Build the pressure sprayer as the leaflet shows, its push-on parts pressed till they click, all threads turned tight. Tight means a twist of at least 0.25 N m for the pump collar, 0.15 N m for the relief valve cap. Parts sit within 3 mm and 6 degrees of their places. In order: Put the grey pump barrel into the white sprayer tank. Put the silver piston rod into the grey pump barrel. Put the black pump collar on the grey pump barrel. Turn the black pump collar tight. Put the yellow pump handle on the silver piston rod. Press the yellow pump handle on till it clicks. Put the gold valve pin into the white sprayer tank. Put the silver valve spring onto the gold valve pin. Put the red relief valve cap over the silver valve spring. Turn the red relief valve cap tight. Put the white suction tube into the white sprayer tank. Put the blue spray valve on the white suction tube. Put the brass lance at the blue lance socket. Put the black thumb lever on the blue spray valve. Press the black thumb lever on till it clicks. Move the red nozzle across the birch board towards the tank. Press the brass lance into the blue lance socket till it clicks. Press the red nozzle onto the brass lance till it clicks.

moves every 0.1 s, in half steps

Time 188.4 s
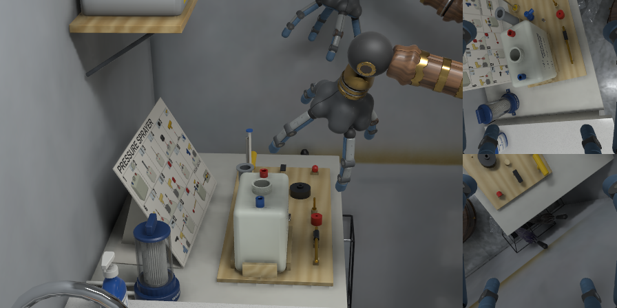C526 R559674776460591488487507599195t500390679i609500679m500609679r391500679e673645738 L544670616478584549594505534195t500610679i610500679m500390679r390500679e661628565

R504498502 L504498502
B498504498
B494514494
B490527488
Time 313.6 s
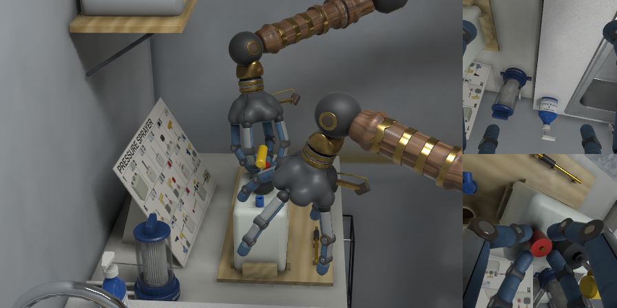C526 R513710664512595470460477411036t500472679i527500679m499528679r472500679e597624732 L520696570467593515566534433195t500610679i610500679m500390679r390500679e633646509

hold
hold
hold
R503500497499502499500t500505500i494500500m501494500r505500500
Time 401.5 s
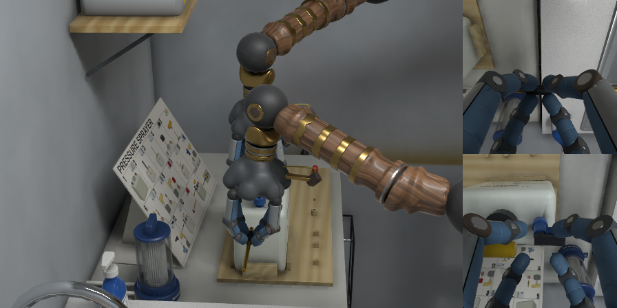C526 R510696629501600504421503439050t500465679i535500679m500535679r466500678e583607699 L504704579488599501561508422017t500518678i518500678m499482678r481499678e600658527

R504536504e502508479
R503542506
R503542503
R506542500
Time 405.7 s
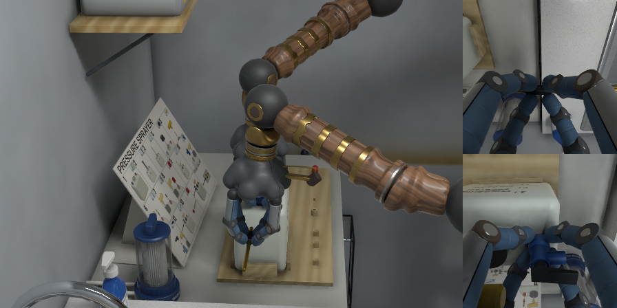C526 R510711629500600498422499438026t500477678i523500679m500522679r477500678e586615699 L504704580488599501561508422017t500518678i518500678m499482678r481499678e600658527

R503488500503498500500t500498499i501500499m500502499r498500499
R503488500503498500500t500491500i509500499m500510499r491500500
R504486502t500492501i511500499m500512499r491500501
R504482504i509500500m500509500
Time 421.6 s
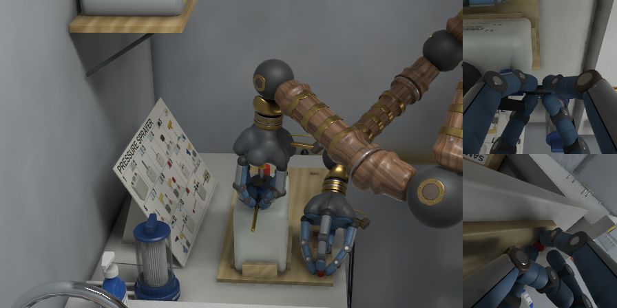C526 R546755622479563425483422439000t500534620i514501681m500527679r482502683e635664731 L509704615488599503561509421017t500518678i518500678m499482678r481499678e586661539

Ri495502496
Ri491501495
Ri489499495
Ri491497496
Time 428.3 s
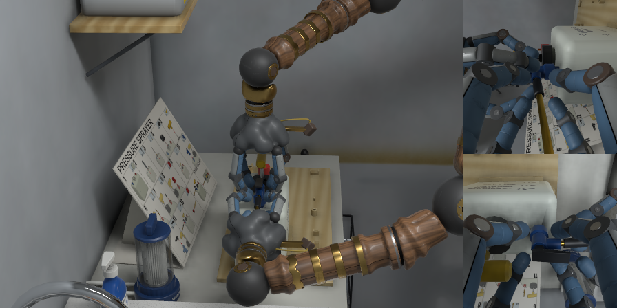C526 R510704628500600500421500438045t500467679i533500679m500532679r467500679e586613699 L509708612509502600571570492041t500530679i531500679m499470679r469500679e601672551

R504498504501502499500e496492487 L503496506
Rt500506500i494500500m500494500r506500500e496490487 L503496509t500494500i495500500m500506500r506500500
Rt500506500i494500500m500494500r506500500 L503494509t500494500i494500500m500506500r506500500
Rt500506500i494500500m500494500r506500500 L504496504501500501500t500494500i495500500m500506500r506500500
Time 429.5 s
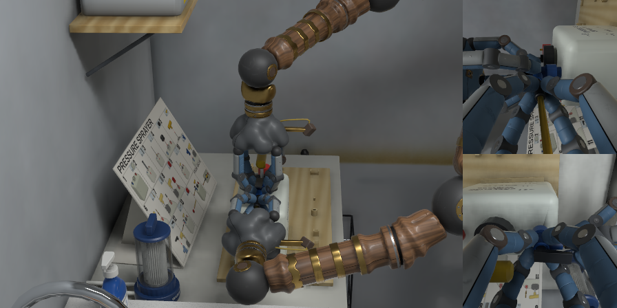C526 R510704629500600501421501439015t500484678i518498677m498518678r483500678e585612699 L509708613509501600570571493011t500515679i515500679m500484679r484500680e601673551

R504510502t500527481i462502472m502462471r538500471 L504496502t500477486i471500479m500532479r533500478
R504510502i463503473r537500472 L506494503t500478486i471500480
R503512500t500526482m503463472 L506492506
R504514496 L507492510
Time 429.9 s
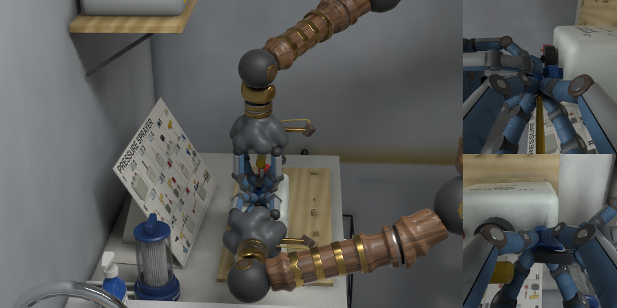C526 R510705629500600501421501439014t500484677i518498677m498518677r484500677e585613698 L509707614509501600570571493007t500512678i513500678m500485679r487501679e602673552

R503516492i462502472m502462472 L507494516t500477485i469500477m500534476r534499475
R503516489 L505496520t500474482i465500473m500537472r538499471
R505516485 L506496527t500472480i462501470m500541468r541498468
R505518482 L508496531i462500469r541499467
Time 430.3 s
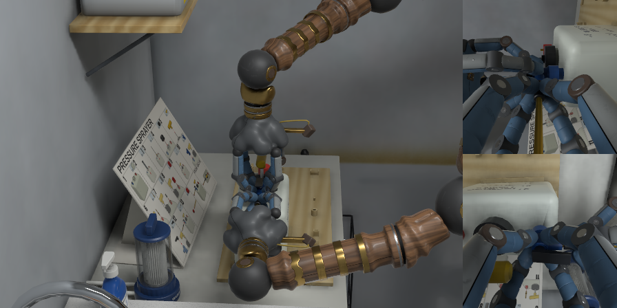C526 R510705629501600502421502439014t500482678i517496677m498516677r483498677e585612697 L509707614508502600570571493006t500512678i513500678m500486678r487501678e602673552

R503518480 L508496534
R505518479 L508496534
R506518480 L508496531
R506518486 L506496524
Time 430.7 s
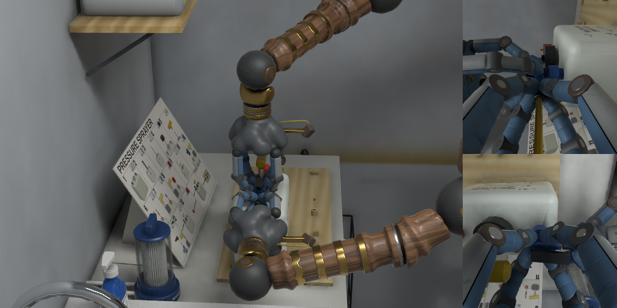C526 R510705629501600502421502439014t500482678i517496677m498516676r483498677e585612696 L509707614508502600570571493006t500512678i513500677m500486678r487501678e602673552

R507516493 L505496514
R506514497 L505496509
R507512502 L506496503e493498504
L504496502e493498504
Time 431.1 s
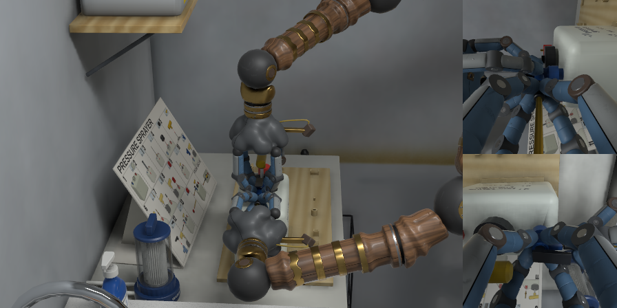C526 R510705629501600501421501439014t500483678i517497677m498517677r484499677e585613698 L509707614509502600570571493006t500512678i513500677m500486678r487501678e602673552

L504496502
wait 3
Lt500485491i479500487m500523486r523499486
Lt500501500i499500500m500501500r501500500
Li501500500m500499500r499500500
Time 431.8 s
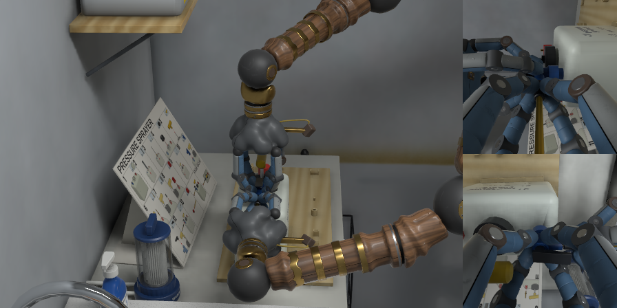C526 R510705629500600501421501439014t500483678i517497677m498517677r484499677e585613698 L509707614509501600570571493009t500514679i514500678m500485679r486501679e602673553

L504496502t500501499i501500499m500499499r499500499
Lt500501499i502500499m500498499r499500499
Lt500502499i502500499m500498499r499500499
Lt500509500i509500500m501491500r492499499
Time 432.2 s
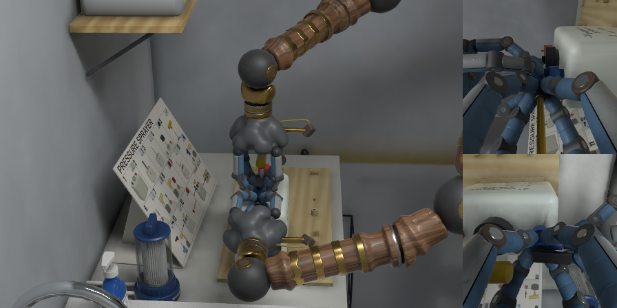C526 R510705629500600501421501439014t500483678i517497677m498517677r484499677e585613698 L509707614509501600570571493014t500516678i516500677m500482678r483502679e602673553

Lt500516500i515500501m500487500r484499499
Lt500515501i514500502m500487501r482498500
Lt500509501r489499501
Lr497500501
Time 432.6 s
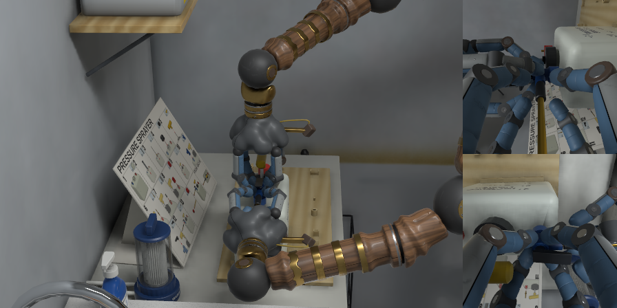C526 R510705629500600501421501439014t500483678i517497677m498517677r484499677e585613698 L509707614509501600570571493043t500532679i531500679m500469679r467500679e602673553

Li502500500
hold
Lr501500500
L503498503
hold
L501498499
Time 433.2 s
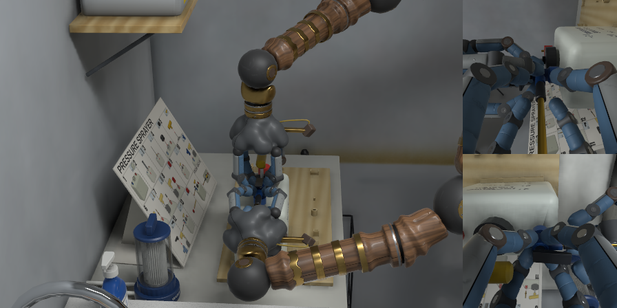C526 R510705629500600501421501439014t500483678i517497677m498517677r484499677e585613698 L509707614509501600570571493044t500532679i532500679m500468679r468500679e602673553

L503498494
L502498487
L502498479
L499498467
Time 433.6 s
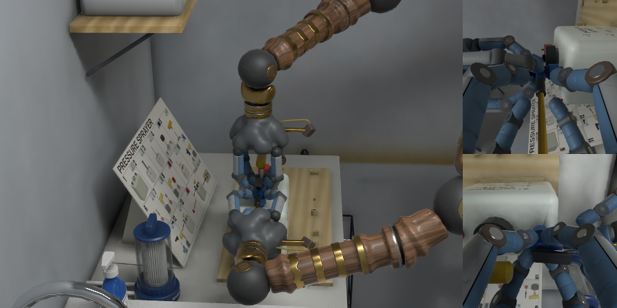C526 R510705629500600501421501439014t500483678i517497677m498517677r484499677e585613698 L509707611509501600570571493044t500532679i532500679m500468679r468500679e601673551

L498498455
L497498442
L496498432
L496498432
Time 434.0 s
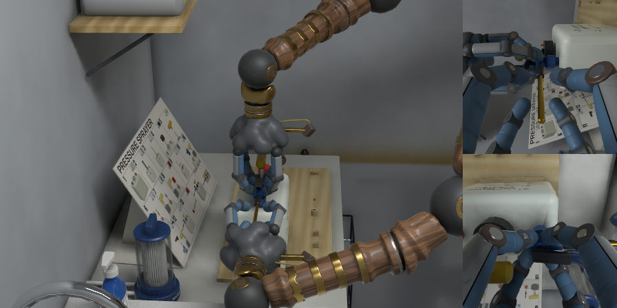C526 R510705629500600501421501439014t500483678i517497677m498517677r484499677e585613698 L508707597509501600570571493044t500532679i532500679m500468679r468500679e598669545

L496498435
L497498442
L497498450
L499498467
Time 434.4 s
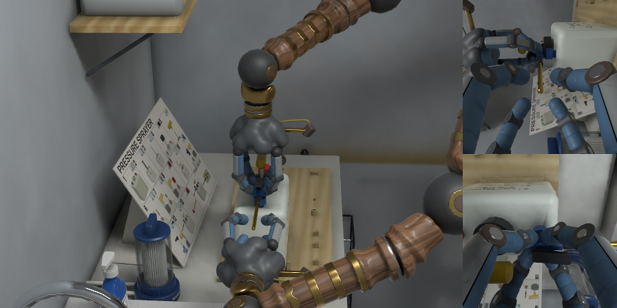C526 R510705629500600501421501439014t500483678i517497677m498517677r484499677e585613698 L506707586509501600570571493044t500532679i532500679m500468679r468500679e593664539

hold
L504498499
hold
hold
R506506500t500514492i480502488m501480488r520500488 L511498500493500501500
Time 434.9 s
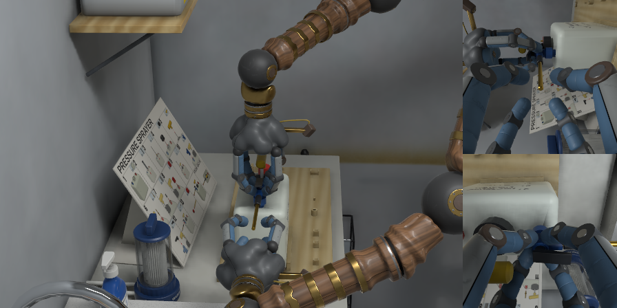C526 R510705629500600501421501439014t500483678i517497677m498517677r484499677e585613698 L506707584509501600570571493044t500532679i532500679m500468679r468500679e592663538

R506500500t500499500i499500500m500499500r501500500 L523496501486500502500
R506498500i501500500m500501500r499500500 L534494501479498504500
R506498500t500499500i501500500m500501500r499500500 L541492502470496506500
R507496502t500499499i501500499m500501499r499500499 L547490505466496508500
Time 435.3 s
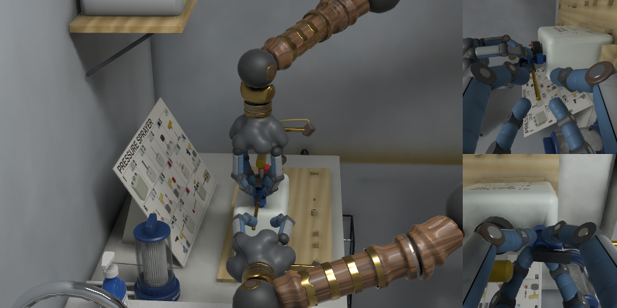C526 R510704629501600501421501439019t500480679i520497678m498519678r481499678e585613699 L512707584507518598568571482044t500532679i532500679m500468679r468500679e606667538

Rt500498499i502500499m500502499r498500499 L546490508464496506500e571506490
R504492502t500491500i510502500m501509500r490501500 L545494510464498506500e565500487
R503488500t500488501i513503501m502514500r486501500 L545496510463498508500e561504497
R501480501i510503502m502512501r489501501 L545496515466498508500e559506507
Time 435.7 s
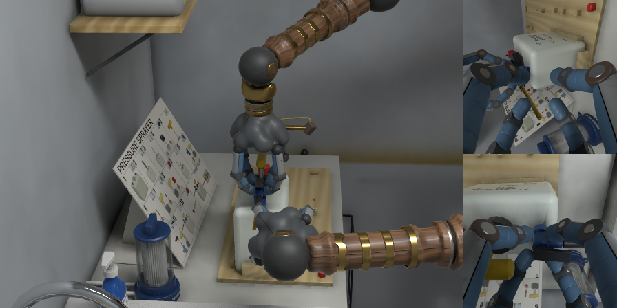C526 R511703629500600501421501439029t500475678i524498677m498524677r476499678e585612699 L520707585503541591565568467044t500532679i532500679m500468679r468500679e623670538

R501470501m502506501 L545494518466498508500
R504456502t500498500i502501501 L548494521464498506500
R504446502 L549498522464496506500
R503442500e490470504 L552502525464496506500
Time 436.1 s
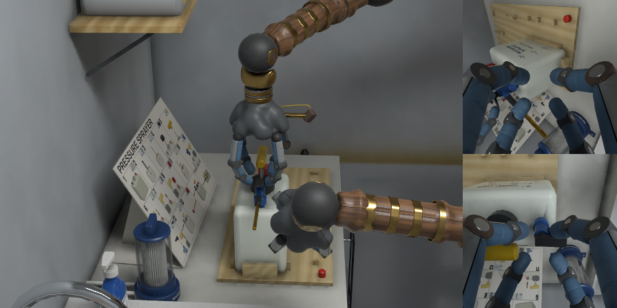C526 R510694629500600501421501439046t500468679i532500679m500533678r468500678e584609702 L531707589496567574563560450044t500532679i532500679m500468679r468500679e638670540

R506446500e490470504 L554504531463498505500
R503454500 L560506540463500505500
R501466501 L565512548463498505500
R503480500 L569524558467498503500
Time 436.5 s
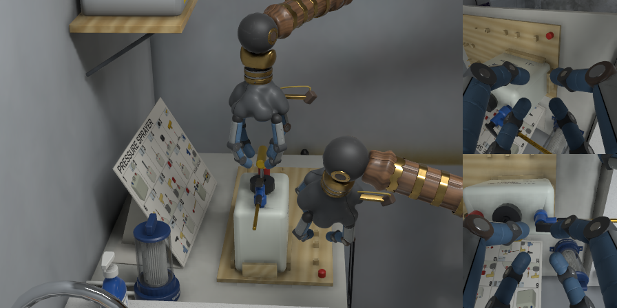C526 R510685629500600501421501439046t500467679i532500679m500533678r468500678e583604704 L543710597491585552562546436044t500532679i532500679m500468679r468500679e650667537

L568536565469500502500
L554554568470500498500
L535568569472500494500
L510580560470500492500
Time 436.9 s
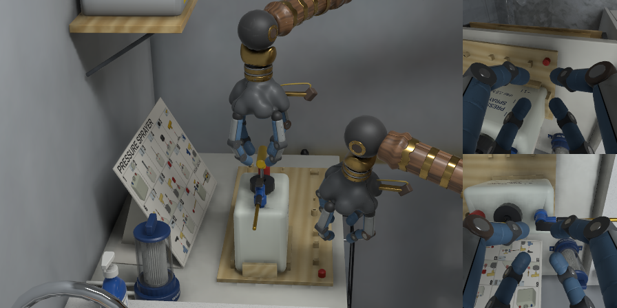C526 R511684629500600501421501439046t500467679i532500679m500533678r468500678e582604703 L554721611492594532562530428044t500532679i532500679m500468679r468500679e651667537

L489586549469500491500e425540552
L474580536469500491500
L468570525470502492500
L471556516476500495500
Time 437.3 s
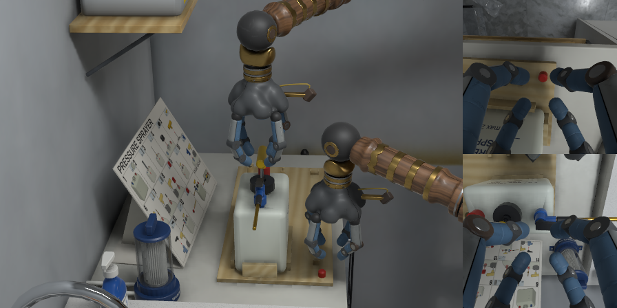C526 R510684629500600501421501439046t500467679i532500679m500533678r468500678e582603703 L549740618498600510563509423044t500532679i532500679m500468679r468500679e636675551

L476544509480500497500
L487534504489500500500
L499526501496500501500
L503514500
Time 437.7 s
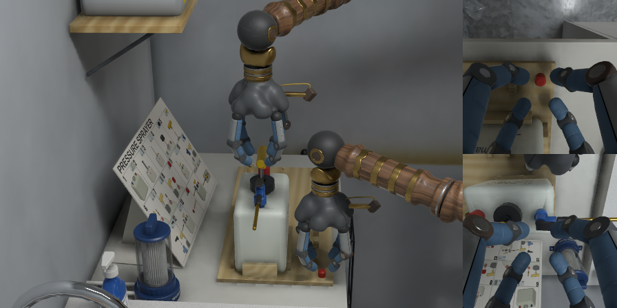C526 R510684629500600501421501439046t500467679i532500679m500533678r468500678e582603703 L546748619500600500563500423044t500532679i532500679m500468679r468500679e631678558

hold
hold
hold
hold
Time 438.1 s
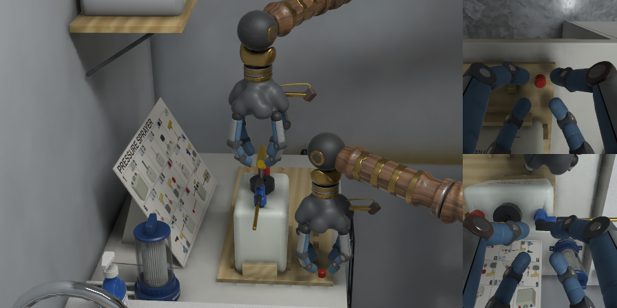C526 R510684629500600501421501439046t500467679i532500679m500533678r468500678e582603703 L546749619500600500563501423044t500532679i532500679m500468679r468500679e631678558

hold
L500498500
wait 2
R504498502
hold
L503500500t500497500i498500500m500503500r502500500
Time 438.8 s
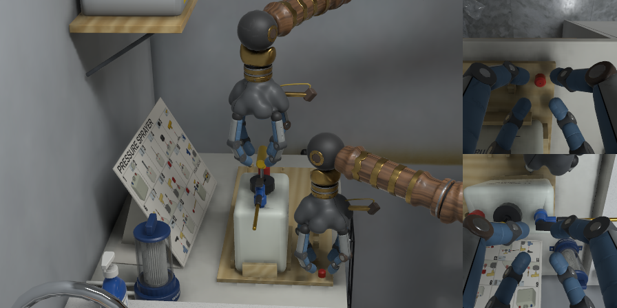C526 R510684629500600501421501439046t500467679i532500679m500533678r468500678e582603704 L545749619500600501563501423044t500532679i532500679m500468679r468500679e631678558

L503506500t500495500i495500500m500506500r505500500
L503514500t500495500
L503520500t500495500i495500500m500506500r505500500
L503520500t500495500i495500500m500506500r505500500
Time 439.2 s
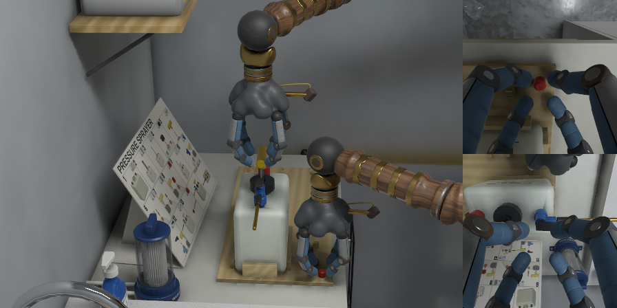C526 R510684629500600501421501439046t500467679i532500679m500533678r468500678e582603704 L545752619500600500563500423033t500527679i527500679m500474679r473500679e631678558

L504516502t500495500i495500500m500506500r505500500
L504512502499500499500t500495500i495500500m500506500r505500500
L503506500t500495500i495500500m500506500r505500500
L503500500t500495500i495500500m500506500r505500500
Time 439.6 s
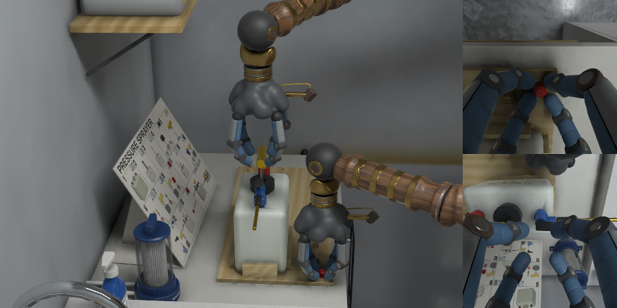C526 R510684629500600501421501439046t500467679i532500679m500533678r468500678e582603704 L545755619501600500563500423020t500520679i522500679m500480680r478500679e631679559

Lt500494500i494500500m500507499r506500500
Lt500494500i494500500m500507499r506500500
Lt500500499i494500500m500502499r506500500
Lt500493496i492500495m500511494r508500495
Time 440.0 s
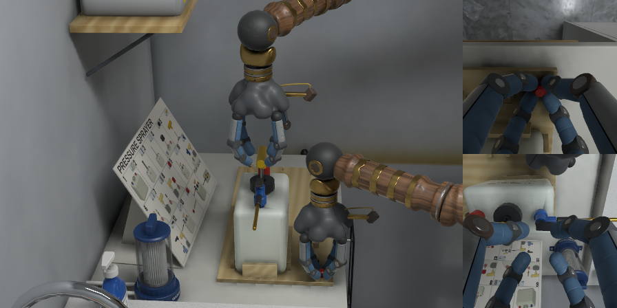C526 R510684629500600501421501439046t500467679i532500679m500533678r468500678e582603703 L546755619500600500563500423014t500517680i517500680m500483681r483500680e631679559

L503494500t500479486i472500480m500531479r528500480
L503482500t500467477i457500463m500546462r543500463
L501464499506500500500t500463472i452500456m500551454r548500456
L502450496514500500500e506494483
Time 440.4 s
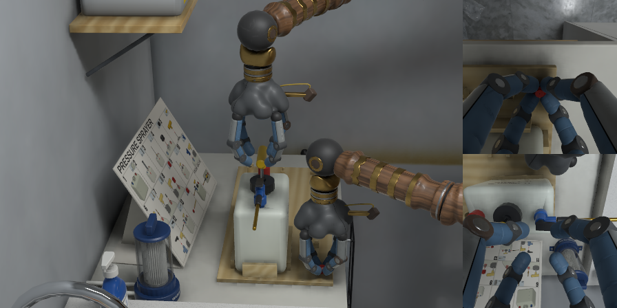C526 R510684629500600501421501439046t500467679i532500679m500533678r468500678e582603703 L546752619501600501563500423010t500515678i515500678m500485679r485500678e631678558

L499436490523500498500t500465473i453500457r547501457e512492478
L495428486530500496500
L492428483535500497500
L489432480537500495500
